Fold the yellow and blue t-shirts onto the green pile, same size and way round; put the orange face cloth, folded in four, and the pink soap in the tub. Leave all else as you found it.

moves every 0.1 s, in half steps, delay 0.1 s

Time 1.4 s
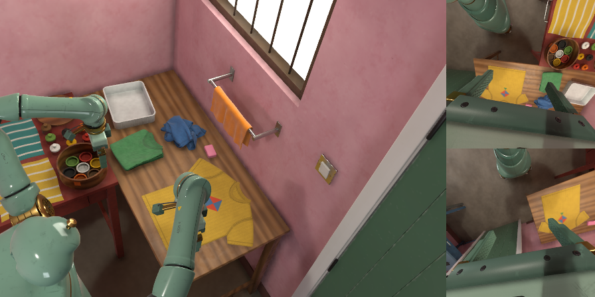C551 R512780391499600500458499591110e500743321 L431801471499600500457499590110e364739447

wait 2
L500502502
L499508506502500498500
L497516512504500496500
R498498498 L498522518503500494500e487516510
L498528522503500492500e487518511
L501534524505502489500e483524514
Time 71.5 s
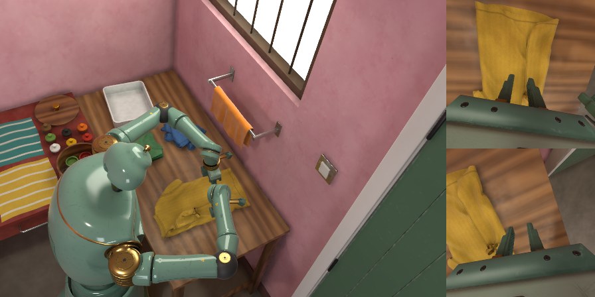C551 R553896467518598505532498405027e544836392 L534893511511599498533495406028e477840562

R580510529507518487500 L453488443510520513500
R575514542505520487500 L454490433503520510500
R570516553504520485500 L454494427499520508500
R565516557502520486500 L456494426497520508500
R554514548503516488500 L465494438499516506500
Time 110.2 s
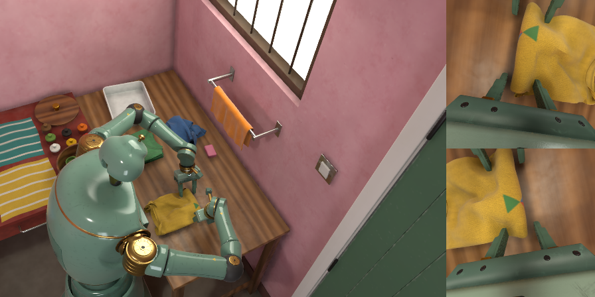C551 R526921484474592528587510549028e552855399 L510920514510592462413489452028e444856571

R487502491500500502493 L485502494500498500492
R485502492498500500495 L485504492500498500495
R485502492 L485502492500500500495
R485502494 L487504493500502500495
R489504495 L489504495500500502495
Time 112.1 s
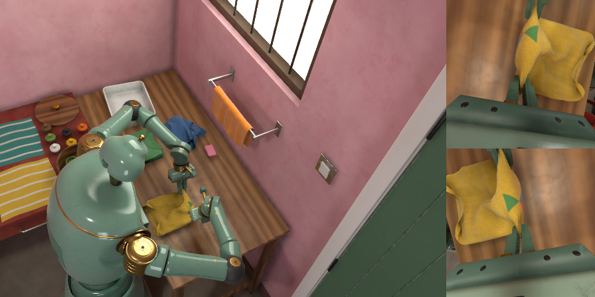C551 R520911480474592528587509549006e553849396 L503911510511592463413491451010e440851574

R485434494502502498500 L487438493502502498500
R487434493502502496500 L487438495502504498500
R487436493502502496500 L488436497502504496500
R487434495502502496500 L488434497504502496500
R485434496502502496500 L490434497504502496500
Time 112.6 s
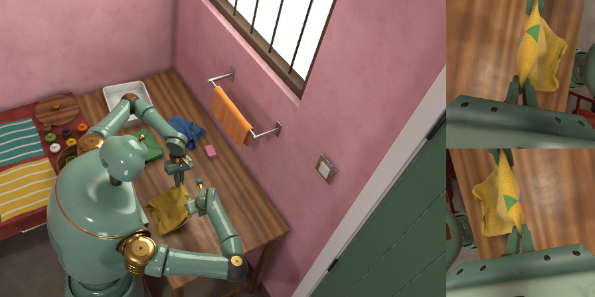C551 R517894479478592531588506548006e554840394 L500894509513593465412495453010e438843575

R487434493503502494500 L489434495502502496500
R487434495504502496500 L492434497502504496500
R490434497504504496500 L492434499504504496500
R492434499504504496500 L496436502504504496500
R494434501504506496500 L500434504506506497500
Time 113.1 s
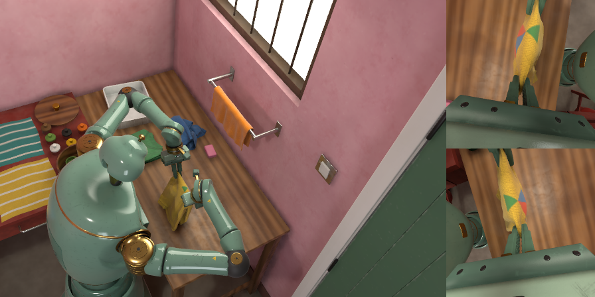C551 R514876478483592534589500545006e553830394 L498876509517593467411500455010e437834576

R496434504506506497500 L503434508506506497500
R499434506506506497500 L507434507506508497500
R499432506506508497500 L507434509506508497500
R499436506506508497500 L507436509508508497500
R498448504506506497500 L505446508506506497500
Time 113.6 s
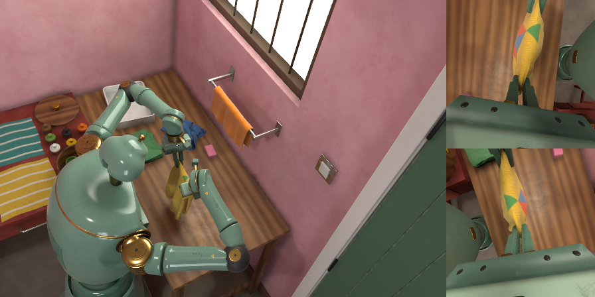C551 R513858479487591539592496540006e552821394 L499858511517594470408504460010e439824574

R498462504504504498500 L505462506504504498500
R500478502 L502480502
hold
hold
hold
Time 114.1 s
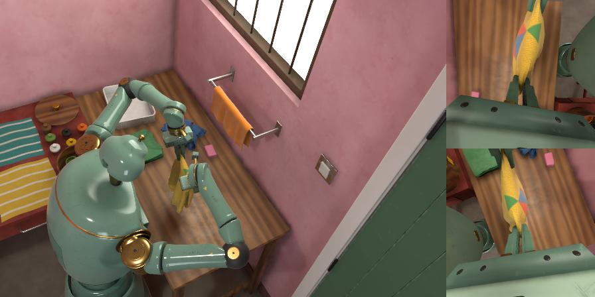C551 R513852480489591541592494538006e551818395 L500852512518594472408506462010e440820573

hold
hold
R498502500 L498500500
hold
hold
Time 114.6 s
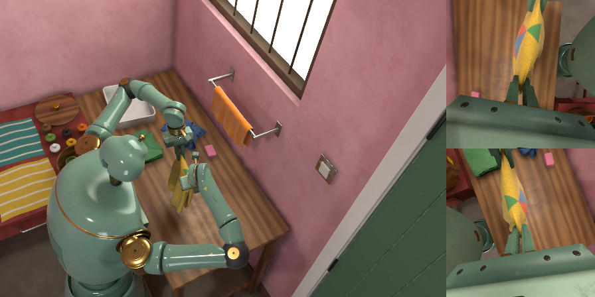C551 R513852480489591541592494538006e551818395 L500852512518594472408506462010e439821573

hold
hold
hold
hold
B500500503
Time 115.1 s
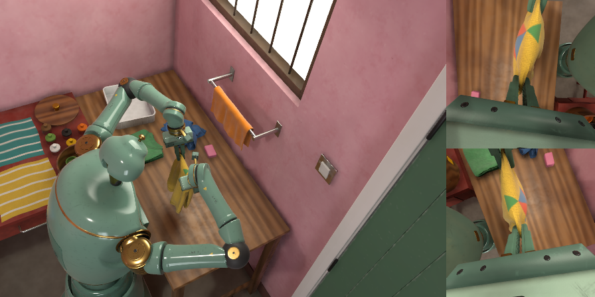C551 R513852480489591541592494538006e551818395 L500852512518594472408506462010e439821573

B500500513
B500500528
L498500502 B500500542
B500500554
R500498500502500498500 B500500564
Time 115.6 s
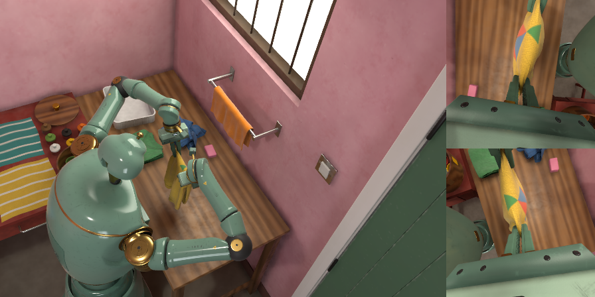C551 R508852488485591540589494546006e555818410 L493852519520594474411506454010e423821574

B500500571
R498498498 B500500575
B500500575
R498498498500500500500 B500500572
B500500565
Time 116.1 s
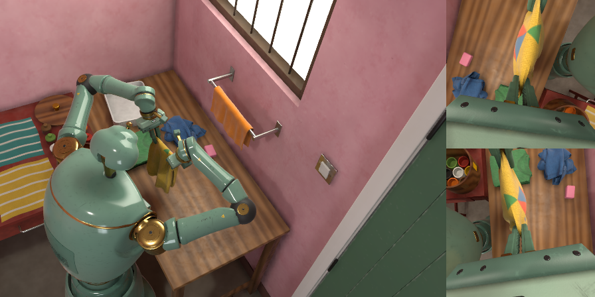C551 R492852509476590536574493567006e557818446 L468852534526594480426507433010e387821569

B500500555
B500500543
B500500529
B500500514
hold
